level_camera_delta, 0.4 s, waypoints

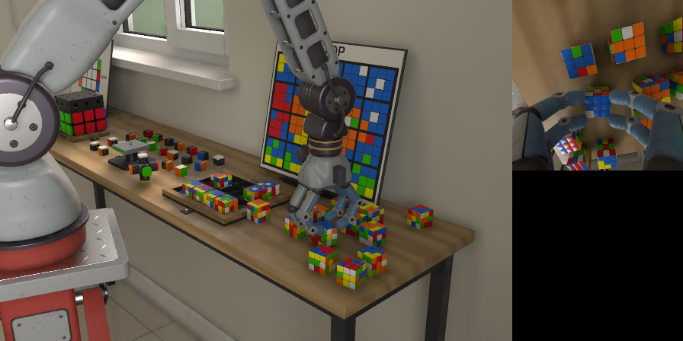R 116 473 978, 0 100 0, 88 0 47, 29, tips 18 -22 130, 18 22 131, -18 22 130, -18 -22 131. Base. Camera 1286, -1 34 94, 100 2 0

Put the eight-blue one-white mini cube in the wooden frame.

R495462510500492500485t500503499i500495498m500496499r500505498
